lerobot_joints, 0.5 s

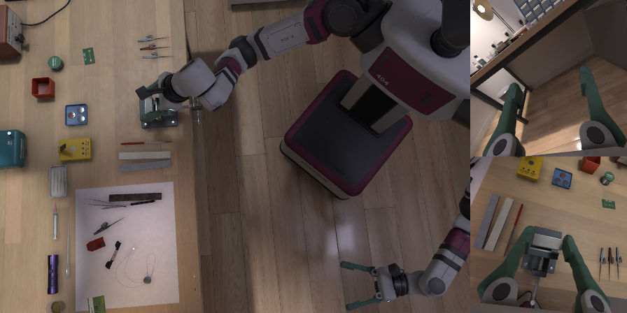R joints 32 39 104 9 -108 47, 522 -466 842, 47 -47 -75, -70 -71 0, 49. L joints 12 32 75 116 -52 74, 531 246 661, 67 -73 -9, -72 -62 -31, 100. Torso joints 561. Camera 632 -77 1822, -15 -13 -98, -65 76 0
{"right_j1.pos": 32.5, "right_j2.pos": 38.9, "right_j3.pos": 104.3, "right_j4.pos": 9.3, "right_j5.pos": -108.0, "right_j6.pos": 47.3, "right_grip.pos": 49, "left_j1.pos": 12.1, "left_j2.pos": 32.0, "left_j3.pos": 74.7, "left_j4.pos": 116.3, "left_j5.pos": -52.0, "left_j6.pos": 74.1, "left_grip.pos": 100, "t1.pos": 561.3}

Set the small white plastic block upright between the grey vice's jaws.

{"right_j1.pos": 30.5, "right_j2.pos": 37.4, "right_j3.pos": 103.5, "right_j4.pos": 7.7, "right_j5.pos": -105.3, "right_j6.pos": 47.2, "right_grip.pos": 62, "left_j1.pos": 12.1, "left_j2.pos": 32.0, "left_j3.pos": 74.7, "left_j4.pos": 116.3, "left_j5.pos": -52.0, "left_j6.pos": 74.1, "left_grip.pos": 100, "t1.pos": 561.3}
